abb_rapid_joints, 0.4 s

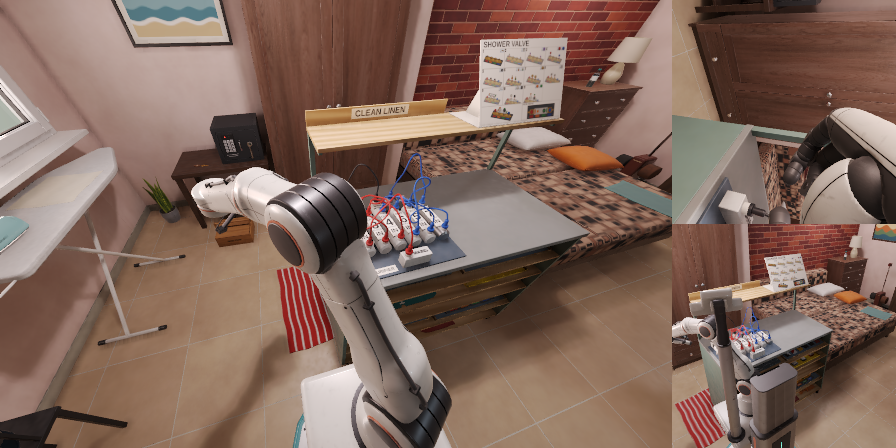R joints -33 27 90 -91 80 22, 688 125 1031, 3 -80 -60, 100 2 1, 16, tips 24 40 155, 24 93 157, 9 62 106, -14 57 94, -31 55 84. Torso joints 470. Base. Head -15 43. Camera 22 136 1541, 71 -19 -68, -26 -97 0
MoveAbsJ [-32.7,26.8,90.2,-91.4,79.8,22.1], vmax, fine, tool0;
g_MoveTo 15.5;
Set_thumb [24.0,40.5,154.7];
Set_index [24.2,92.5,157.0];
Set_middle [8.8,62.1,105.5];
Set_ring [-13.8,56.6,93.9];
Set_little [-30.5,55.1,84.4];
Set_torso [469.7];
Set_base [0.0,0.0,0.0];
Set_head [-15.0,43.0];

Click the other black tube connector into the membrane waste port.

MoveAbsJ [-35.7,19.3,94.7,-86.2,80.5,21.1], vmax, fine, tool0;
Set_thumb [23.9,40.6,154.7];
Set_index [23.8,92.5,156.9];
Set_middle [8.7,62.1,105.7];
Set_ring [-13.9,56.6,93.8];
Set_little [-30.2,55.0,84.4];
Set_base [0.0,-0.1,0.0];
